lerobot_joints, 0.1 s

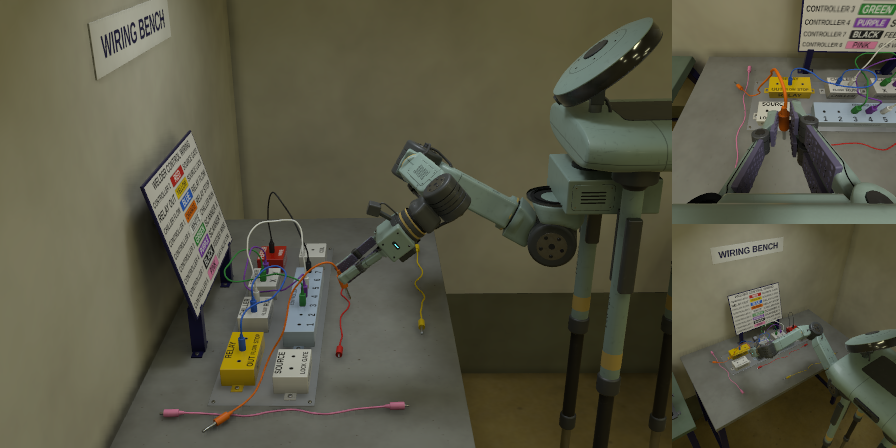R joints 14 117 -74 110 -111 101 93, 695 315 229, 78 1 -63, 1 -100 0, 14. Torso joints 597. Base. Camera 634 1673 877, 6 -93 -37, -100 -5 -3
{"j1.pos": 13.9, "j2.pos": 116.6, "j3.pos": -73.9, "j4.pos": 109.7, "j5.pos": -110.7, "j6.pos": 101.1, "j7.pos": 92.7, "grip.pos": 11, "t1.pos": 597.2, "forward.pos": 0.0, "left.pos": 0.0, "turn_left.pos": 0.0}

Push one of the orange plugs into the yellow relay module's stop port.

{"j1.pos": 21.3, "j2.pos": 112.3, "j3.pos": -76.9, "j4.pos": 117.9, "j5.pos": -126.3, "j6.pos": 97.9, "j7.pos": 94.0, "grip.pos": 0, "t1.pos": 596.6, "forward.pos": 0.1, "left.pos": -0.1, "turn_left.pos": 0.0}
